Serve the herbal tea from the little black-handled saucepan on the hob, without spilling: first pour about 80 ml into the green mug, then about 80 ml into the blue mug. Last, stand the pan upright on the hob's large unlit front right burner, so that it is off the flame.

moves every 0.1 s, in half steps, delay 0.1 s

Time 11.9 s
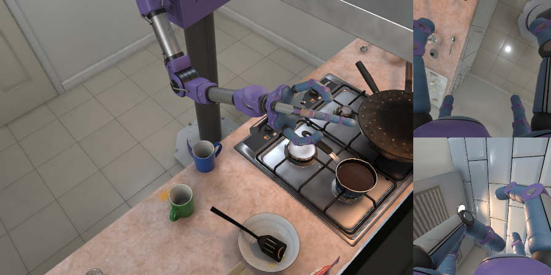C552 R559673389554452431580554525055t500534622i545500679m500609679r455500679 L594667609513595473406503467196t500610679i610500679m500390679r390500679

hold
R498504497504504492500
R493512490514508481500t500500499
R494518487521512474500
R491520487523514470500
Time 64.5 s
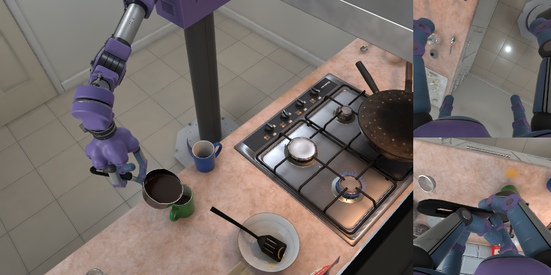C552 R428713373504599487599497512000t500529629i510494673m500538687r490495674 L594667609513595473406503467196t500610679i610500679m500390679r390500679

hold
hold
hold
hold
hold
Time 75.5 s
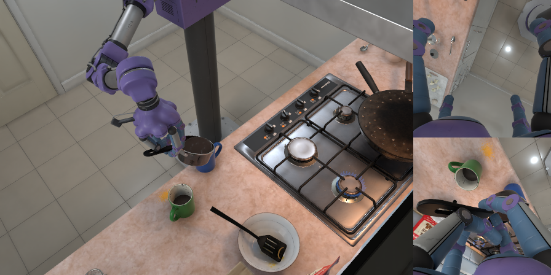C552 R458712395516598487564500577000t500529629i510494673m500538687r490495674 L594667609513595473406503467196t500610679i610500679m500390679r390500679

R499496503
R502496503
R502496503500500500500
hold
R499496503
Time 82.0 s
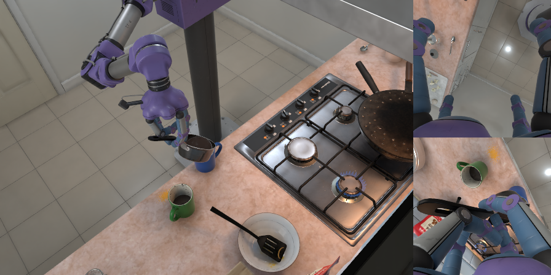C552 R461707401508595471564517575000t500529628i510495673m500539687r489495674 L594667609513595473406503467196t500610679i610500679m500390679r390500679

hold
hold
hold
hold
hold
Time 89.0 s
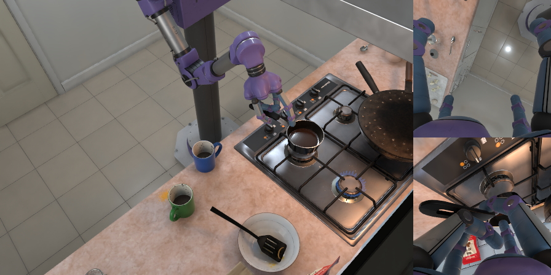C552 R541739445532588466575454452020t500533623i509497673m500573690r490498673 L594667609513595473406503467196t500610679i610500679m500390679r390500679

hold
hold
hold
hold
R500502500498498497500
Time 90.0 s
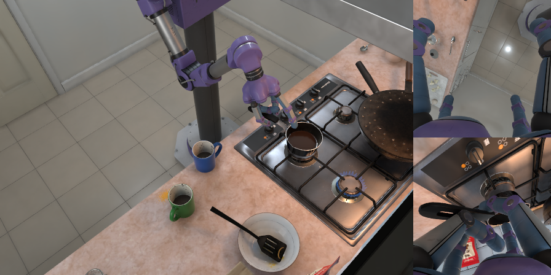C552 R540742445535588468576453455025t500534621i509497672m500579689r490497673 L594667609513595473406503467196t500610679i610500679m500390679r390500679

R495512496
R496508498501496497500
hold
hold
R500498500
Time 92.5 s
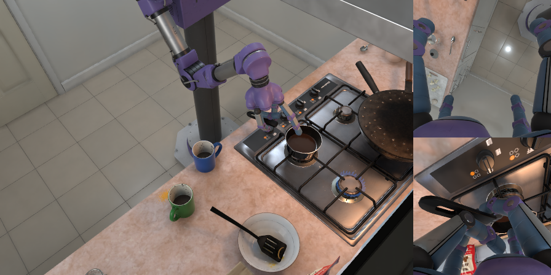C552 R539748444523594475583468455048t500535618i507499671m500603684r492499672 L594667609513595473406503467196t500610679i610500679m500390679r390500679

Ri511501506m500505497r489501505
Ri506501501m500505497r494501501
Rm500505497
Ri506500500r494500500
Ri506500500r494500500
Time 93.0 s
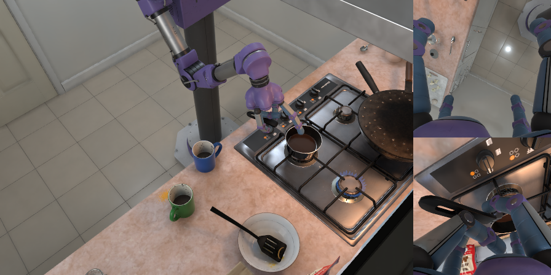C552 R539748444523594475583468455054t500535617i513500672m500609680r486500673 L594667609513595473406503467196t500610679i610500679m500390679r390500679

Ri507500501r494500501
Ri507500502r493500501
Ri509500503r492500502
Ri509500503r492500502
Ri508500502r491500502
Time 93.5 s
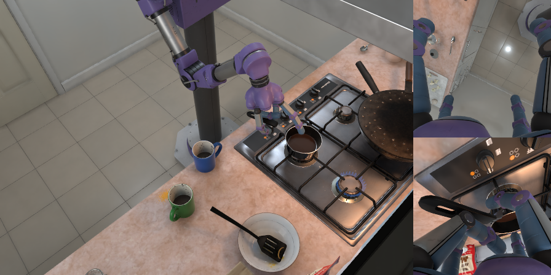C552 R539748444523594475583468455055t500535617i525500675m500610679r474500675 L594667609513595473406503467196t500610679i610500679m500390679r390500679

Ri508500502r491500502
Ri509500502r491500502
Ri509500502r491500502
Ri509500502r491500502
R500492500i509500501r491500501
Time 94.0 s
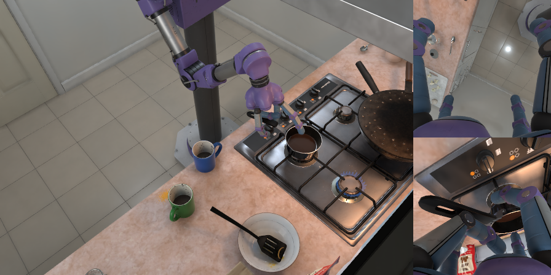C552 R539748444523594475583468455055t500535617i537500678m500610679r461500678 L594667609513595473406503467196t500610679i610500679m500390679r390500679

R499482498i509500501r491500501
R503466493i509500501r491500501
R504452485i509500501r491500501
R508438476497500495500i509500501r491500501
R512430463494500487500i509500500r491500500
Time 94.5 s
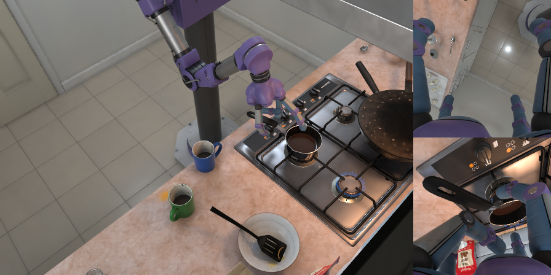C552 R540740442524594475583467455055t500535617i549500679m500610679r450500679 L594667609513595473406503467196t500610679i610500679m500390679r390500679

R514430452492500481500i509500500r491500500
R515436444490500478500i509500500r491500500
R517446446489500481500i509500500r492500500
R514454449492500484500
R512466461
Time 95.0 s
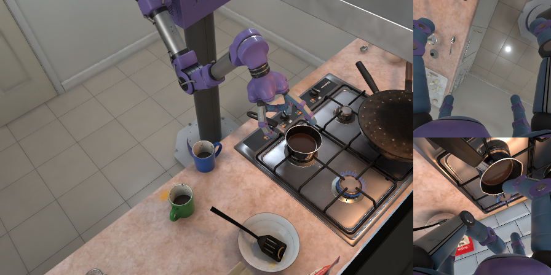C552 R544723429537587468577452458055t500535617i562500679m500610679r437500679 L594667609513595473406503467196t500610679i610500679m500390679r390500679

R507476471497500495500
R504488485
R501496494
hold
hold
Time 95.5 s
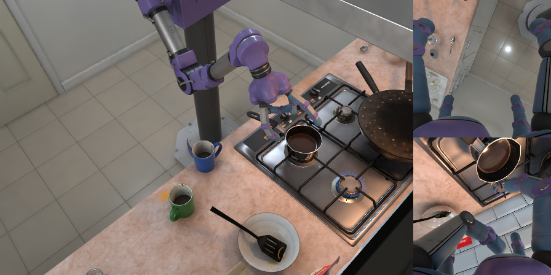C552 R546719424540585467575449459055t500535617i564500679m500610679r435500679 L594667609513595473406503467196t500610679i610500679m500390679r390500679

hold
R496500493500498500500t500484526i491500500m500451502r509500500
R490498485500496500500t500448551i503500499m500460501r497500499
R481494475500494500500t500405557i516500500m500481499r484500500
R475492466500492500500t500394536i530500500m500515497r470500500
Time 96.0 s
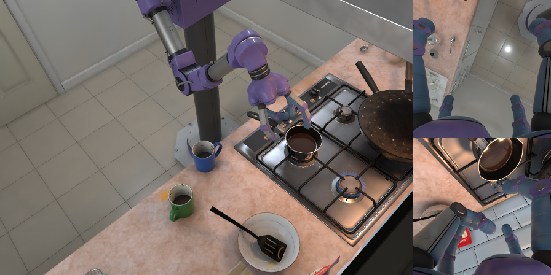C552 R544718421541586468576449461065t500487667i566500679m500573681r434500679 L594667609513595473406503467196t500610679i610500679m500390679r390500679

R468488459500490500500t500419514i535500500m500530498r465500500
R464488454500488500500t500442499i534500499m500530498r467500499
R465490456500490500500t500469498i522500499
R470492460500490500500
R477492470499492498500
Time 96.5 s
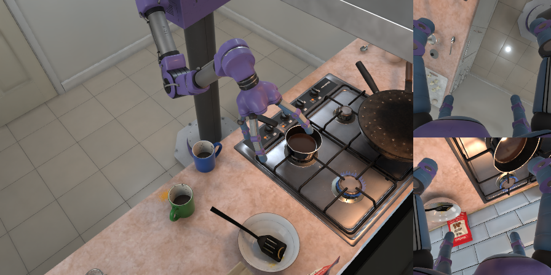C552 R536716411543586471580449467195t500392679i609500679m500609679r392500679 L594667609513595473406503467196t500610679i610500679m500390679r390500679

R484494480
R492498491500498500500
hold
hold
hold
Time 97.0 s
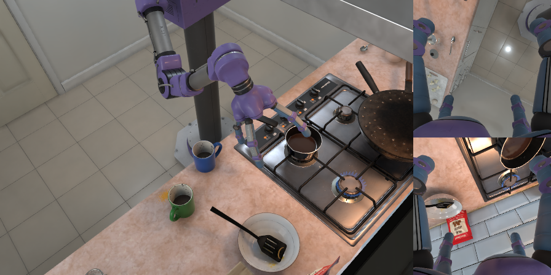C552 R533715408544586473581449470195t500390679i610500679m500610678r390500679 L594667609513595473406503467196t500610679i610500679m500390679r390500679

hold
hold
hold
hold
hold
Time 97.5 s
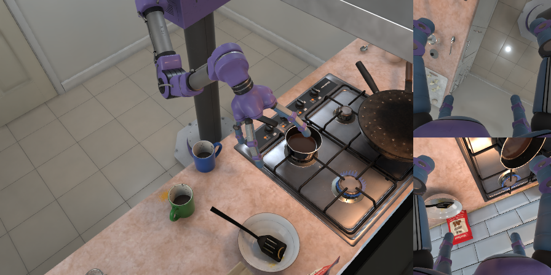C552 R533715408544586473581449470195t500390679i610500679m500610678r390500679 L594667609513595473406503467196t500610679i610500679m500390679r390500679

hold
hold
hold
hold
hold
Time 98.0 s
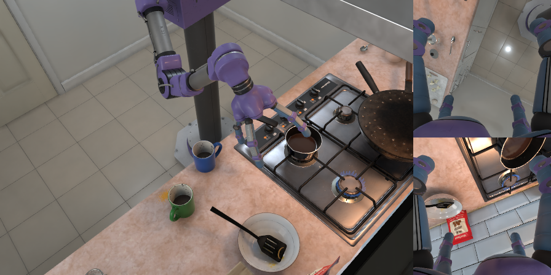C552 R533715408544586473581449470195t500390679i610500679m500610678r390500679 L594667609513595473406503467196t500610679i610500679m500390679r390500679

hold
hold
hold
hold
hold
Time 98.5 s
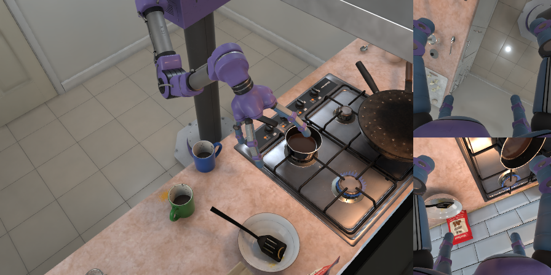C552 R533715408544586473581449470195t500390679i610500679m500610678r390500679 L594667609513595473406503467196t500610679i610500679m500390679r390500679

done
